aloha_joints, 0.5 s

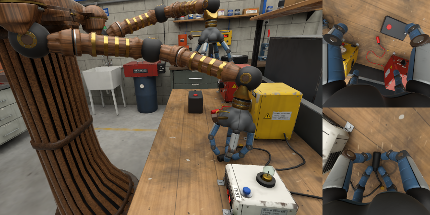R joints -33 82 101 64 -101 -82 -111, 785 -254 25, -20 -15 -97, 13 97 -18, 41, tips 0 -33 179, 33 0 179, -7 28 180, -30 2 180. L joints 37 108 -95 89 109 -82 23, 753 159 297, 2 -7 -100, -89 44 -5, 195, tips 0 110 179, 110 0 179, 0 -110 179, -110 0 179. Torso joints 369. Camera 653 -813 442, -17 91 -38, 98 16 -6
[0.649, 1.876, -1.650, 1.546, 1.902, -1.437, 0.410, 1.00, 0.000, 0.110, 0.179, 0.110, 0.000, 0.179, 0.000, -0.110, 0.179, -0.110, 0.000, 0.179, -0.577, 1.437, 1.765, 1.122, -1.767, -1.426, -1.939, 0.21, 0.000, -0.033, 0.179, 0.033, 0.000, 0.179, -0.007, 0.028, 0.180, -0.030, 0.002, 0.180, 0.369]

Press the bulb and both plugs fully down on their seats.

[0.647, 1.876, -1.650, 1.543, 1.902, -1.437, 0.409, 1.00, 0.000, 0.110, 0.179, 0.110, 0.000, 0.179, 0.000, -0.110, 0.179, -0.110, 0.000, 0.179, -0.578, 1.375, 1.714, 0.999, -1.889, -1.577, -1.823, 0.24, 0.000, -0.033, 0.179, 0.032, 0.000, 0.179, -0.005, 0.033, 0.182, -0.033, 0.003, 0.182, 0.369]
